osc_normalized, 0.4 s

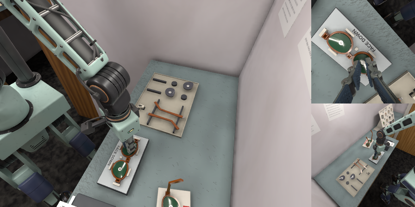R 408 162 928, 1 2 -100, -97 24 0, 14. Camera 638 -6 1460, -37 52 -77, 82 58 -1

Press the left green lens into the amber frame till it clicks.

[0.001, -0.001, -0.057, 0.000, 0.000, 0.000, 0.79]
